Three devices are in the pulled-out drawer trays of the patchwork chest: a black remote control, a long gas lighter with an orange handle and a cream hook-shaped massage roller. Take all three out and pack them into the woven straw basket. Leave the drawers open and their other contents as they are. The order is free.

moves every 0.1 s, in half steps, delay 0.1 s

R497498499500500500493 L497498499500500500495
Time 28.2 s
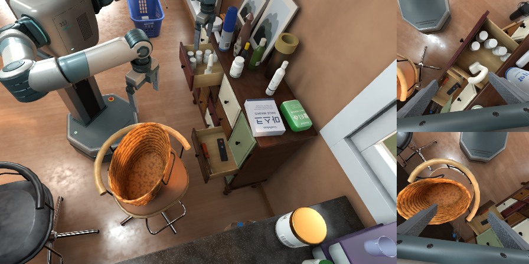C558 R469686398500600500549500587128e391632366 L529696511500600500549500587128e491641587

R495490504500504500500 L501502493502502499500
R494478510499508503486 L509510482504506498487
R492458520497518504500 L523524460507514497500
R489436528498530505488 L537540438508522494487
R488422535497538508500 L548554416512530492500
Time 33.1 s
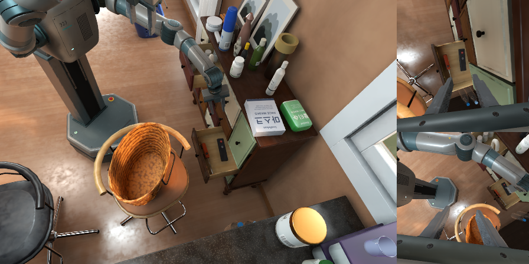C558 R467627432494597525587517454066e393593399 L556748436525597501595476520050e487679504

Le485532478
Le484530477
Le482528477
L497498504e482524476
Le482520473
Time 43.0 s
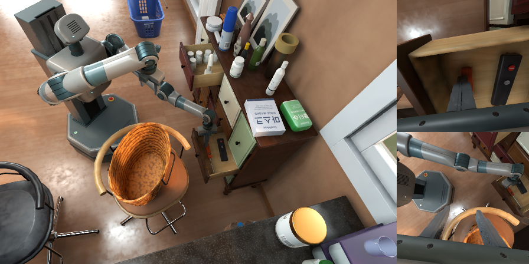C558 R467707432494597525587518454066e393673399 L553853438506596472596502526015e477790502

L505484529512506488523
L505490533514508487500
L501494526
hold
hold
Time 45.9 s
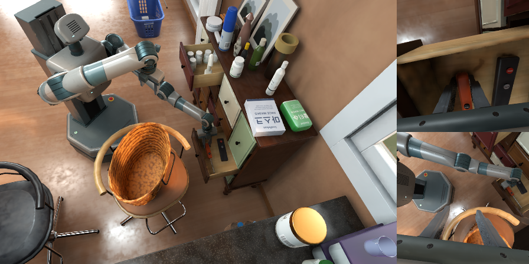C558 R467707432494597525587517454066e393673399 L555859439512597481597493524030e477785500

L496496502500500500490
L496496502500500500490
hold
hold
hold
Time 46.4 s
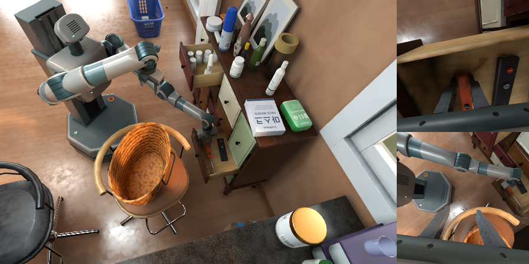C558 R467707432494597525587517454066e393673399 L555859439511598481597493524029e477785499

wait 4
L495496504
hold
L495496504
hold
hold
hold
R508504498500506500500 L496484502
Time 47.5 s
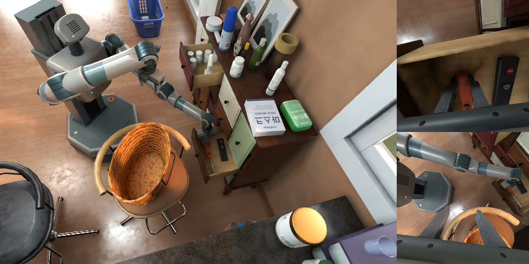C558 R467707432494597525587517454066e393673399 L555859439511598481597493524029e477786500

R519510498502514499500 L492472502
R534520497504524498500 L484454503498496496500
R547528497506530499500 L474440506497492495500
R556536497506536499500 L471432505496486491500
R568544498508542498500 L482430504494476487500
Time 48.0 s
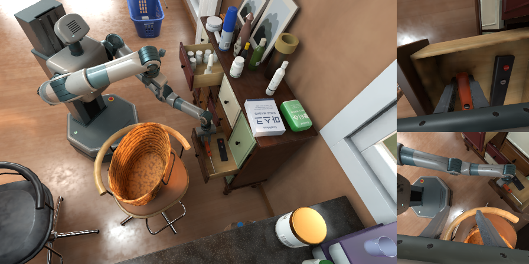C558 R472711432497596528580518443066e395675399 L553852440514597481596491526029e475792502

R577552498507548497500 L498434501492468484500
R584560499507552497500 L512440501492464479500
R588564502506552495500 L519444502490462476500
R589568504506552495500 L518446505490462474500
R589572506505552493500e531526509 L509444509488464475500
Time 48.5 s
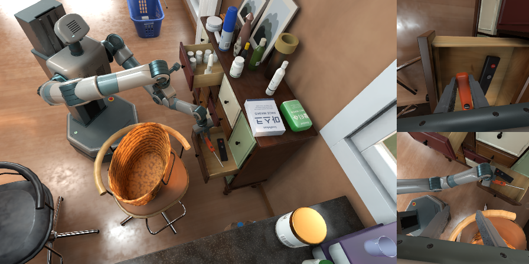C558 R489722431509595531558521421066e401680399 L554840440531593480586482547029e469802503

R590576507505554493500e533524513 L493442517485466474500
R593578508504554494500e537528517 L476436525483468475500
R593582513503554492500 L462428527482468476500
R596586514501552493500 L452418525482468477500
R596590515501552493500 L446408522483466479500
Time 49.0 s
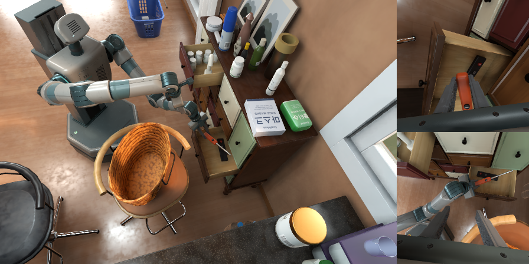C558 R507738432523593528526522406066e407685401 L551828444551584480569475568029e461813505

R599592516501552493500 L440400518483466479500
R599596521501554493500 L436392511486464480500
R601600520500554491500 L435386507486462480500
R600602523498552492500 L432382502487462482500
R593596522497548493500e566578568 L436390500489464483500
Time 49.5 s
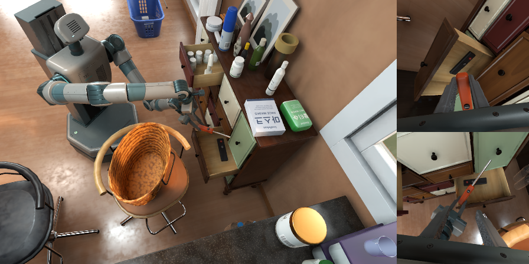C558 R528757435535592518491522403066e418694410 L539808447566573486546475585029e453818500

R576576519497538495500e558580556 L446408499494470487500
R554554514497528495500e543566539 L462432499496478491500
R530530508 L477458498
hold
hold
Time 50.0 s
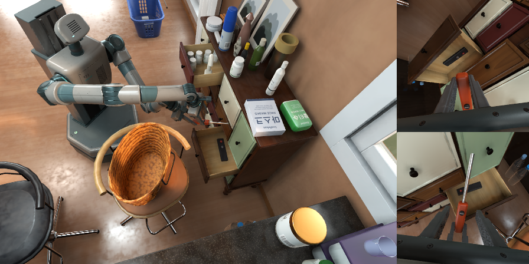C558 R540771438541591508471522407066e428706419 L530793447573568494529477593029e450814492

hold
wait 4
R497496499 L502498499
hold
hold
hold
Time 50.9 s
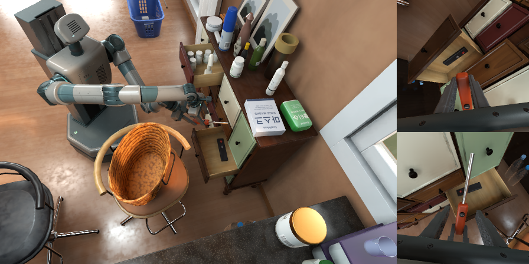C558 R541771438541591508471521407066e429707420 L530793446573568494529477593029e450813492

R503508501 L498498501
R508522503
R516540506
R522552505500502500500
R522552505
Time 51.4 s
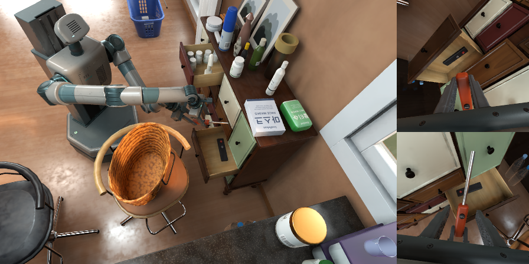C558 R543775438541591508471522407066e430709421 L531793446573568494529477593029e450814492

R518544505
R511526504
hold
hold
hold
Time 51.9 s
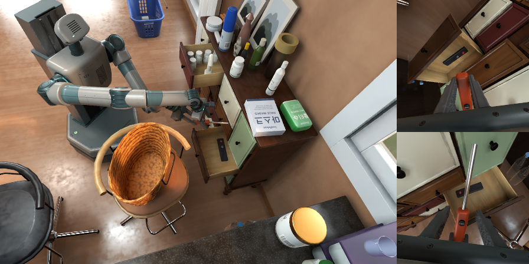C558 R546782439541591508470522407066e433716424 L531793446573568494529477593029e450814492

R496500502502500499460
R496500502502500499460
R496498502500500500460
R498498501500500500470
L498498501500500500540
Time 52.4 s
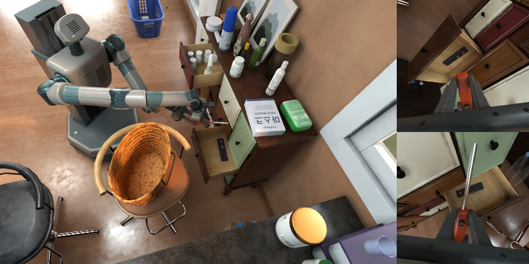C558 R546782439541591508470522407030e433717423 L530793446573568494529477593029e450814492

hold
hold
hold
R496496500 L496500502499500498500
L485514510500502496500
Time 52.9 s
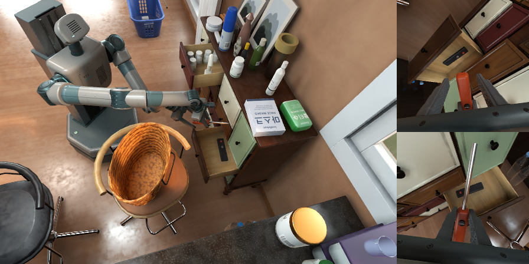C558 R546782439541591508470522407029e434717424 L530793446573568494529477593069e450814492

R496494500 L471532518500506491500
R488482497498494501500 L461546525499508489500
R478464495498486501500 L460550528498510487500
R459434489497476504500 L470536521
R443406483496466506500
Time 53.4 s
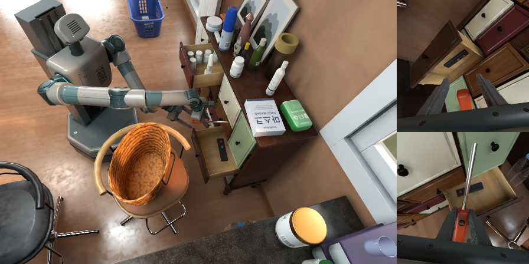C558 R544779439540591509474521406029e433715423 L525800450577563490532476592069e444823498

R430386480495458507500 L491506504
R425376479493454508500 L496500502500502500497
R423374479491452509500 L504504498504504503500
R423372479491452509500 L514508493504508505496
R422372478491452509500 L530518488509516509500
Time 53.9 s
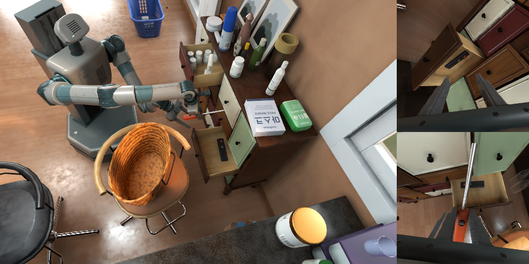C558 R531757435532593515501516401029e425703415 L524802451577563489533475591062e442827501

R421374474490450507500 L543526484511524514495
R418380469490450507500 L552532479515530517500
R417388458490450507500 L556536477518534518494
R416402445489452510500 L558538474520536515500
R414418428487452511500 L561540475520536515494
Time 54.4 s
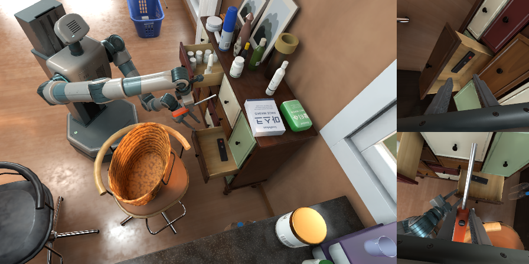C558 R516733428522596518534510406029e420693414 L533808447568571483551470581051e449823502

R413442409486454511500 L563540474520536510500
R414466391486454511500 L563542474521536507495
R415484379486454511500 L566544475522536505500
R415498375486454511500 L567546472521536503494
R416506372485454510500 L571548472521536501500
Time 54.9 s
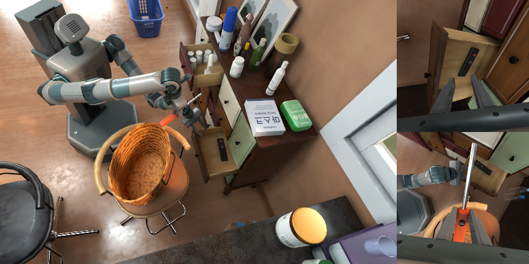C558 R499724409510598514562505421029e415690409 L546817441558579479571463560034e459815505

R416512372485454510500 L572550470521536497494
R415516375486454507500e447498423 L576552470519538493500
R416520376487452506500e443500423 L578558469517538489494
R415524379489452505500e437502421 L582560467515540486500
R416526381489452505500 L584562466512540483494
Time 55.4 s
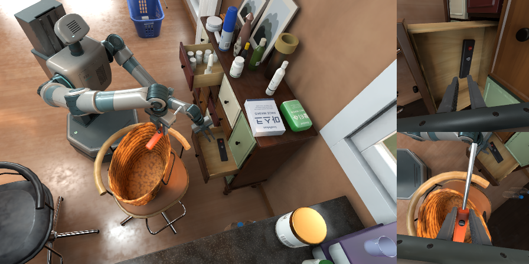C558 R483727383502600506584502445029e404688393 L561828435555580476582454534022e468807507

R418528382489452505500 L586566467507542479500
R421528387491454504500 L586566467504540476500
R435524407493460503500 L573558471500534478500
R452518432495470503500 L554542478498526483500
R470510461 L532524489498516487500
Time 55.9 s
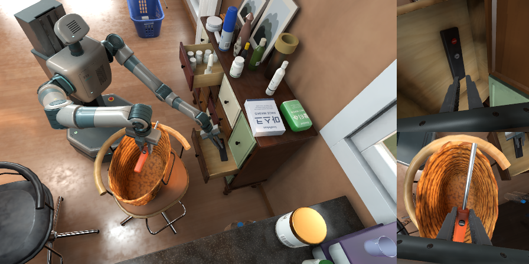C558 R468733361498600500596502473029e390690378 L578841428557574465581442510016e474799507

L516510497498508492497
hold
L501498502499502498500
hold
hold
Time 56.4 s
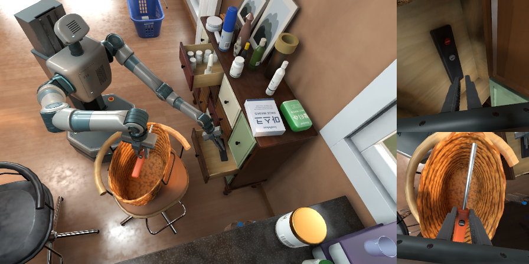C558 R465734358497600499598503478029e387691375 L581844427558572462579439506013e475796506

hold
R499498503
hold
hold
hold
hold
R498498505
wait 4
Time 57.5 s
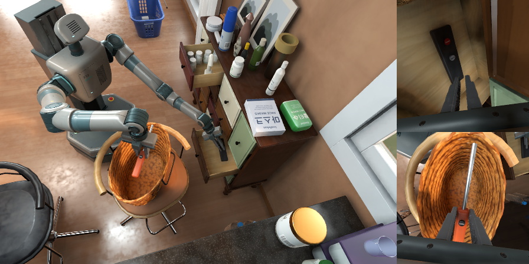C558 R465734358497600499598503478029e387691375 L581844427558572462579439506013e475796507

R496512500497500499500 L498498501500500500487
R494530496494500501500
R488564493491500504500
R483592488487502506500e483526470
R480614485487502506500e483534464 L502502504499500498500
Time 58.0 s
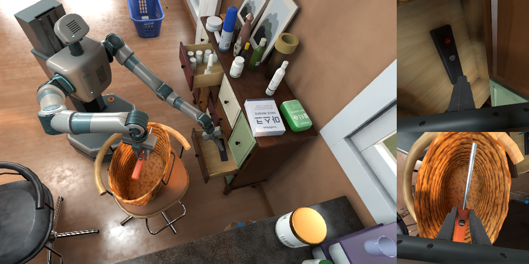C558 R464740357496600496598503478029e385692373 L581844427558572462579439506000e475796506

R477622485487502506500e483538464 L506506508498502496500
R478626486487502506500e491544467 L515516513497504495500
R480628490487502506500e497546470 L521526516498506492500
R484626494489502505500e503548474 L520532515
R487624495491502504500e509548478 L512532512497504495500
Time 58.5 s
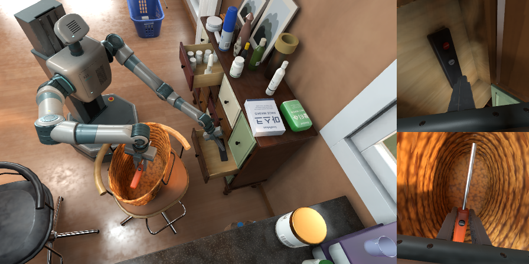C558 R460765354491599487597505476029e381699366 L584847428559570460577437505000e476796507

R489622496493500503500e514550482 L505528506
R491620500495500503500 L500526504
R494614501495500503500 L499520503
R495604503 L498514501
R496584502
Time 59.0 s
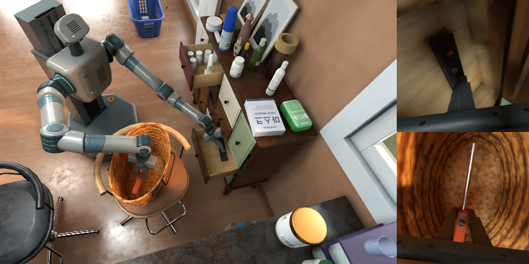C558 R458790353488598482597507475029e382708362 L585853429560568458576436505000e476796507

R496566502498500501500 L496502502
R496546502
R499530503
R499516503
hold
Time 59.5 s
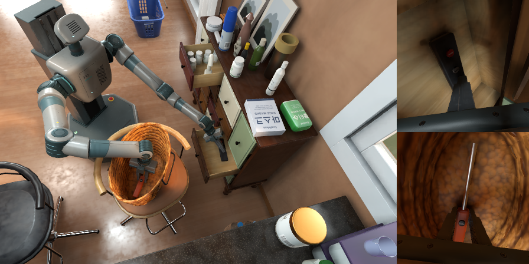C558 R458802353488598482597508475029e383715360 L585854429560568458576435505000e476795506

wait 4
R500496500
hold
hold
hold
L488502503499502507500
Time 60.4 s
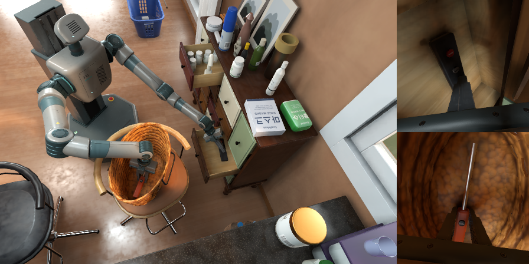C558 R458802353488598482597507475029e384716360 L585854429560568458576435505000e476795506

R499500503500500500512 L477502502497504512500
L459502502494508525500
L442502499492512533500
R500498500 L430502498489516541500
L422502496486516545500
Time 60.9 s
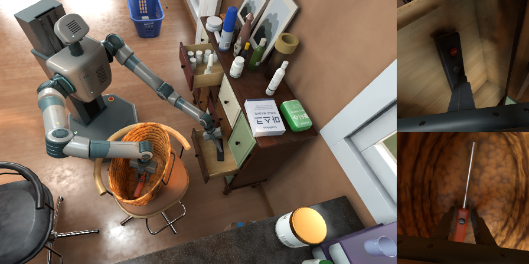C558 R458803353488598482597508475041e384716360 L579854429549574454584446503000e476796508

L420502496487516546500
R499496503 L420504496487516546500
R500484504 L419504497487516546500
R503466507 L420500496487514546500
R507434510e504470513 L430486498490512538500
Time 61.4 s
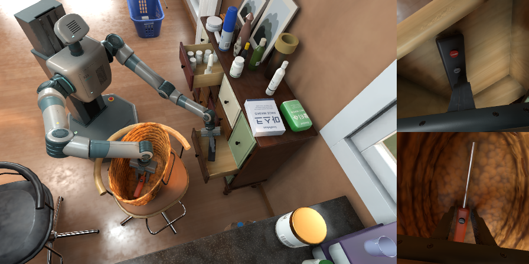C558 R458802353488598482597508475041e384716360 L565854428520580444596474497000e478795510

R509406514504500498500e502458517 L445468502494508529530
R511380513505500497500e496450520 L468456520506498517500
R510364511508500494500e494450519 L483456542520488508540
R509358509508500494500e494450521 L494470561531482505534
R511356508510500493500e498452523 L497480568537478502537
